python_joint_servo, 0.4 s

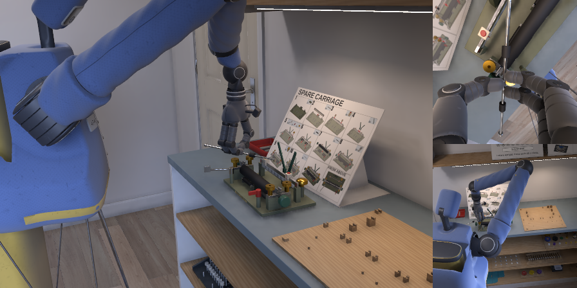R joints 127 21 -118 124 -59 21 -32, 596 -13 103, 1 2 -100, -74 -67 -2, 0, tips 0 -12 159, 15 9 160, -15 9 160. Torso joints 586. Base. Camera 323 -1454 597, 13 94 -30, 99 -15 -5
arm.servo_j([2.219, 0.364, -2.059, 2.160, -1.033, 0.364, -0.560])
arm.gripper.move(0.000)
arm.move_thumb(0.000, -0.012, 0.159)
arm.move_index(0.015, 0.009, 0.160)
arm.move_middle(-0.015, 0.009, 0.160)
torso.move(0.586)
base.move(0.000, 0.000, 0.000)

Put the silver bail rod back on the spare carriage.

arm.servo_j([2.242, 0.524, -2.131, 2.179, -1.083, 0.354, -0.418])
arm.move_thumb(0.000, -0.008, 0.156)
arm.move_index(0.015, 0.005, 0.158)
arm.move_middle(-0.015, 0.006, 0.158)
